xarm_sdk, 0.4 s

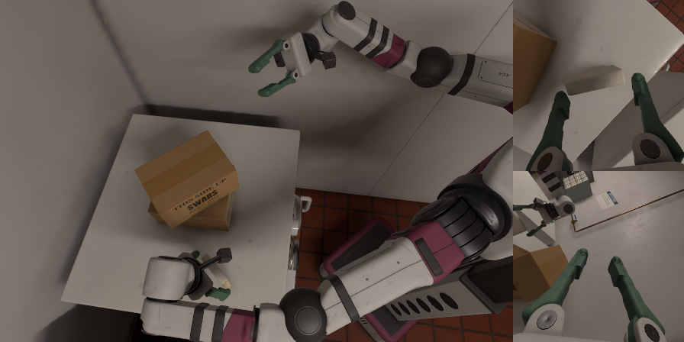R 503 289 1223, -18 98 12, 57 0 82, 36. L 314 596 949, 3 -23 -97, -100 -9 -1, 100. Camera 142 561 1700, 38 -26 -89, -60 -80 -3
right.set_servo_cartesian([503.1, 288.6, 1223.0, 81.8, -34.0, -165.2])
right.set_gripper_position(304)
left.set_servo_cartesian([313.6, 595.7, 948.6, -179.5, -13.3, -85.2])
left.set_gripper_position(850)

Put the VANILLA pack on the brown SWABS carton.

right.set_servo_cartesian([503.0, 288.2, 1223.0, 81.7, -34.0, -165.1])
left.set_servo_cartesian([313.7, 596.8, 906.5, -179.8, -16.4, -85.1])
